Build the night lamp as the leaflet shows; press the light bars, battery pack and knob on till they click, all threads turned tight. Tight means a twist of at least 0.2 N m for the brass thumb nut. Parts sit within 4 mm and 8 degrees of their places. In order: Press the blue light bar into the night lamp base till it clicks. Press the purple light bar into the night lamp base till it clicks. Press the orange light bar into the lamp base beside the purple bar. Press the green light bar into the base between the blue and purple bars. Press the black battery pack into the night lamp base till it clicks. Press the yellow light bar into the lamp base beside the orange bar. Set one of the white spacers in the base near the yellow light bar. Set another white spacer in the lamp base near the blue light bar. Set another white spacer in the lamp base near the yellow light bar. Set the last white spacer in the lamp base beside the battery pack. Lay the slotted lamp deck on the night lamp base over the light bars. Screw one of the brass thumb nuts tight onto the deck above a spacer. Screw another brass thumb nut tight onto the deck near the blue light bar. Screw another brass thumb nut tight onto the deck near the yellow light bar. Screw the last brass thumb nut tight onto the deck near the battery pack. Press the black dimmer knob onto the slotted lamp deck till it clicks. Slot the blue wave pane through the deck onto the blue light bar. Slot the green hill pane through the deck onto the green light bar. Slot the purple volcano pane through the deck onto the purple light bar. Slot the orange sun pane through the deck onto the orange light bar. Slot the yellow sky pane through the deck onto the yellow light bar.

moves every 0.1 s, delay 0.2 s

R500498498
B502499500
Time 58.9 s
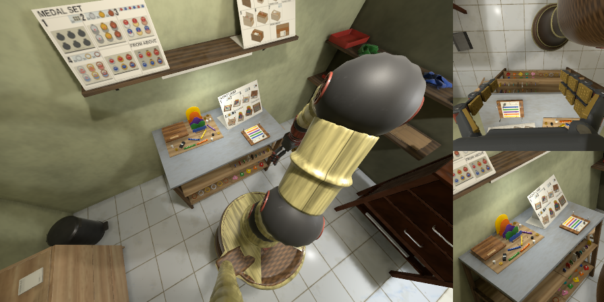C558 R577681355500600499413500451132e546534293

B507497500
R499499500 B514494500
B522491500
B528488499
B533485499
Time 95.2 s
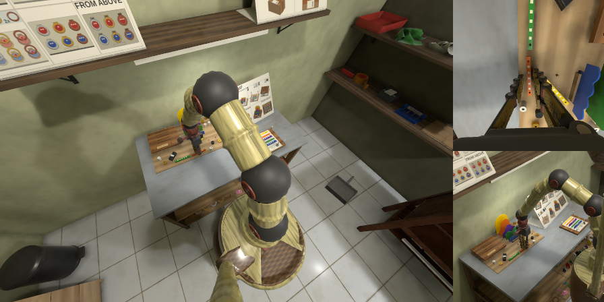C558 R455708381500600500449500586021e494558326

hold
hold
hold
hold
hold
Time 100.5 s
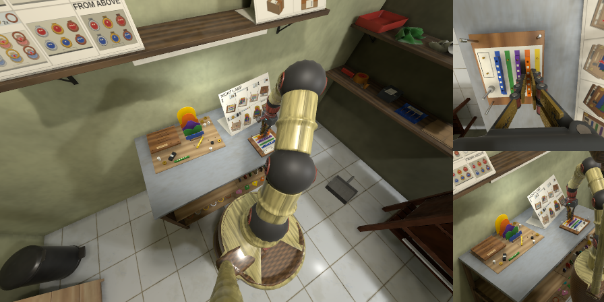C558 R563702413500600500451500587009e548559339

hold
hold
R500500498
R500501498
R500502499
R500501499
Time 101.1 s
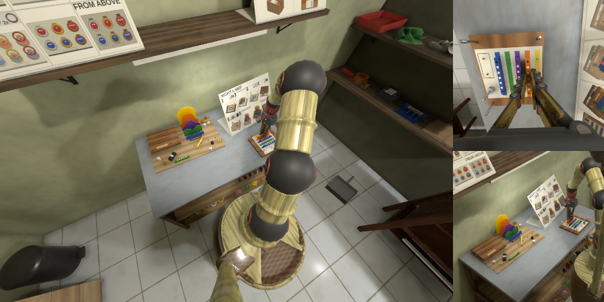C558 R563702413500600500451500587009e548559339

R499501499
R499501498
R500502498
R500502499
R499504499
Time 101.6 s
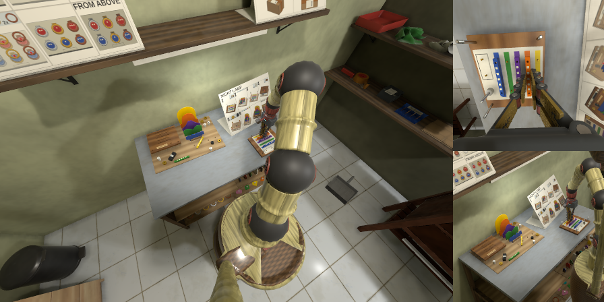C558 R563704413500600500451500587009e548560340

R499504499
hold
hold
R499505498
R499509498
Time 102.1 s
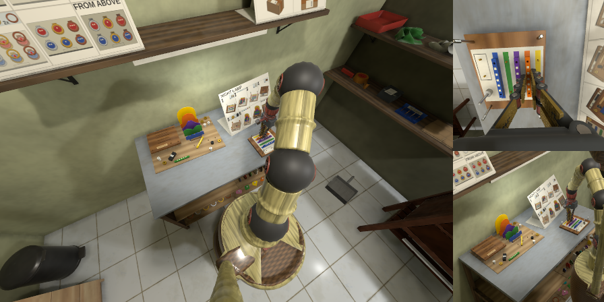C558 R563705413500600500451500587009e548561341

R499513498
R499516498
R499516498
R499514498
R499505498
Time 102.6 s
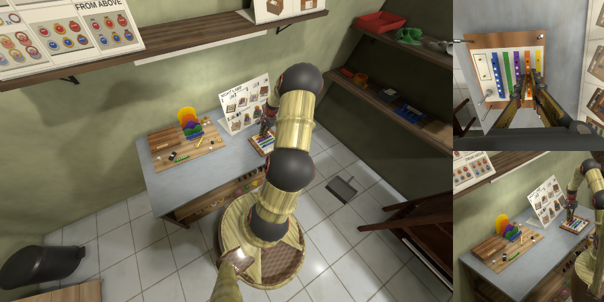C558 R563706415500600500451500587009e549562344

R499496498
R499494498
hold
hold
R499494498500500501510
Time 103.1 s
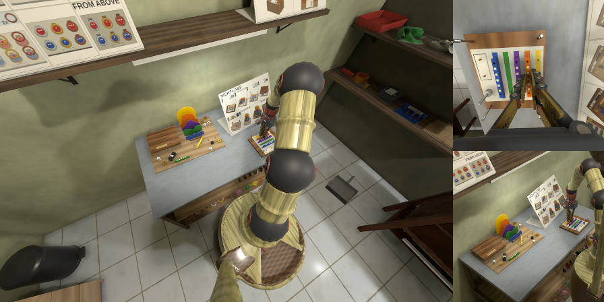C558 R563706412500600500451500587009e548560340

R499494498500500501504
R499494499500500500500
hold
hold
hold
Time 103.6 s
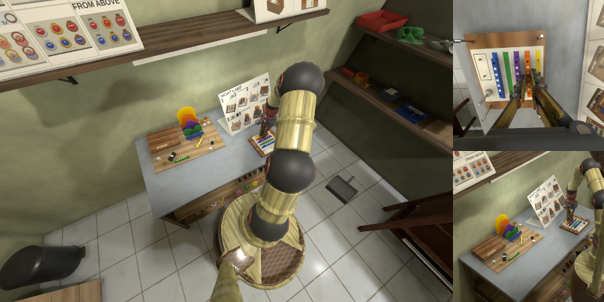C558 R562705412500600500451500587010e548560340

R500495499
R500487499
R494477497500499500508
R483469493500497500500
R469469489500491500500
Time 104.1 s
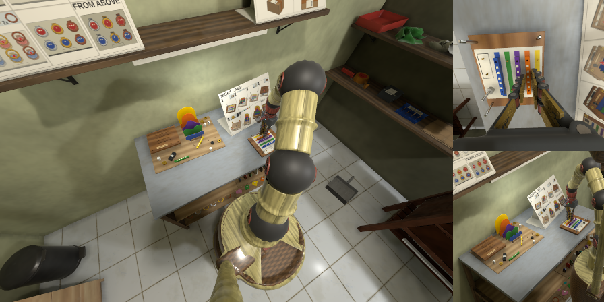C558 R562701412500600500451500587013e548559339

R455475484500484500500
R447484482500477500500
R446490482500470500500
R448495482499465500500
R450498482499461501500
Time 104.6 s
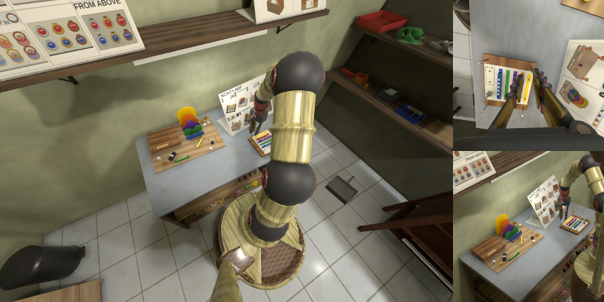C558 R539689405501600501424500565021e536548327

R450499483499459501500
R450499483500458501500
R451499483500458501500
R451498482500459501500
R451499483499459500500
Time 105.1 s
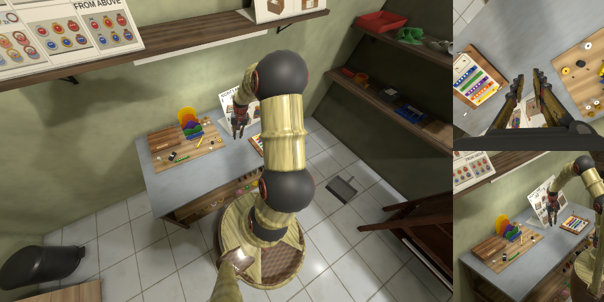C558 R515688397501600501400501502021e527546323

R451499483499458500500
R451499483500458501500
R451499483500459501500
R451499483500459501500
R451499484499458501500
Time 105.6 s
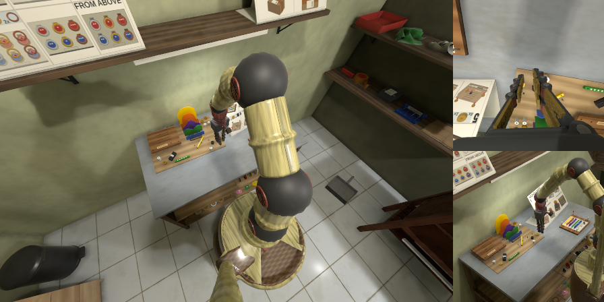C558 R486688387501600500432501426021e514545318

R452498484499458501500
R452499484500459501500
R451500483500460501500
R449500483500463501500
R447501482500468501500
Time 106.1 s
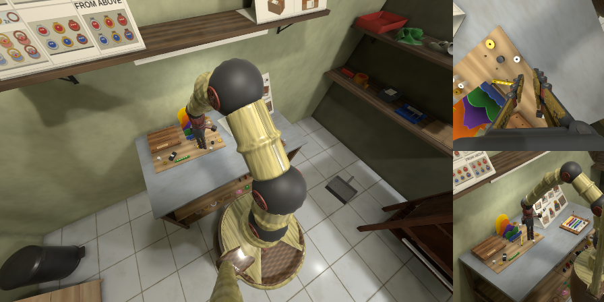C558 R460688379501600500503500400021e503547315

R445504481499474501500
R450508483499481501500
R460512487500489501500
R474513491500495502500
R488513495
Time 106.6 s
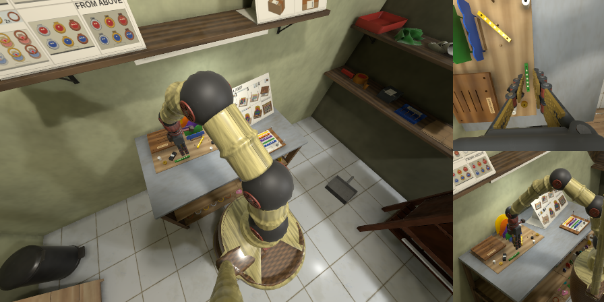C558 R435691371501600500543499410021e491551315

R497511499
R500508500
R501504500
Re493502506
hold
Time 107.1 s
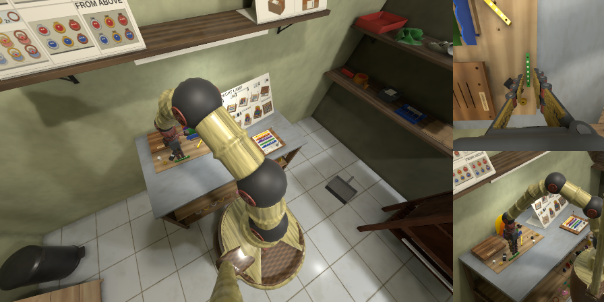C558 R429698369500600500546500411021e485556316

hold
hold
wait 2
R503499500
hold
hold
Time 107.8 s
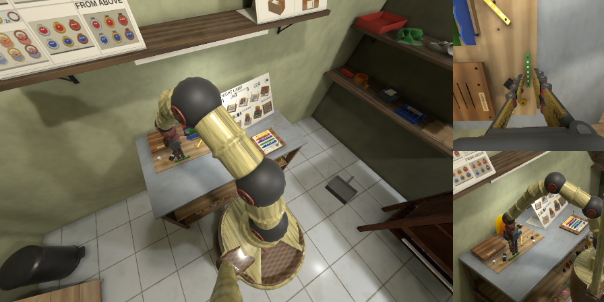C558 R429698369500600500545500411021e485555317

hold
R501507501500501500500
R501515503500502500500
R502518502
R501516501
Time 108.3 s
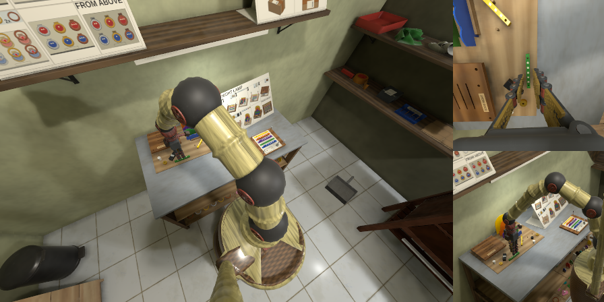C558 R430701369500600500544500410021e483558319

R501511499
R501506499
R502502500
R502500500
hold
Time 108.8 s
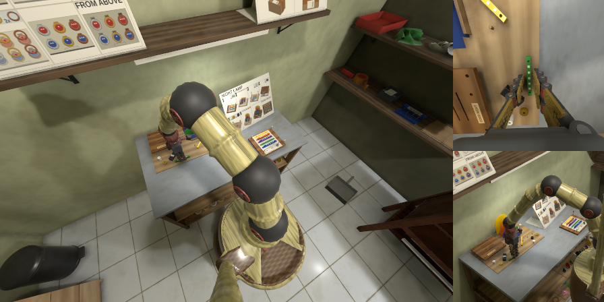C558 R430708370500600500544500410021e482561320

R501498499500500500479
hold
hold
R501499500
hold
hold
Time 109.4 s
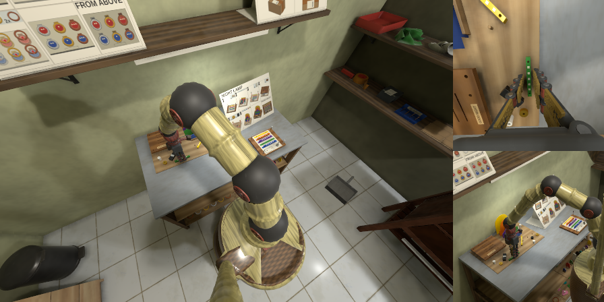C558 R430708370500600500544500410019e482561320

hold
hold
hold
hold
R501497500
